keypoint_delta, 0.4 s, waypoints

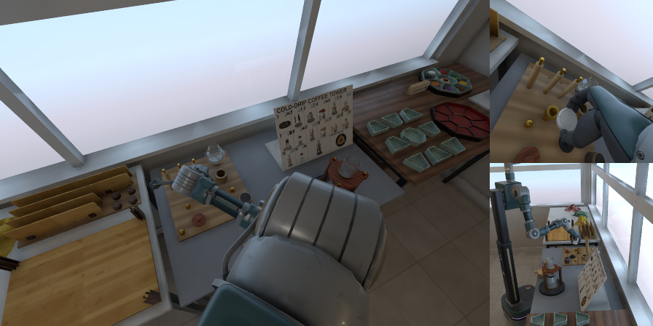R -183 705 424, 0 100 0, -11 0 99, 42, tips 15 17 124, 24 74 125, 6 74 125, -10 42 56, -22 41 51. Base. Head -61 53. Camera 844, 0 80 60, 100 0 0

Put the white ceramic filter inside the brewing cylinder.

R599461493499500514502500484t501515497i499493499m500493498r500500500l500500499 B500500500 E501500
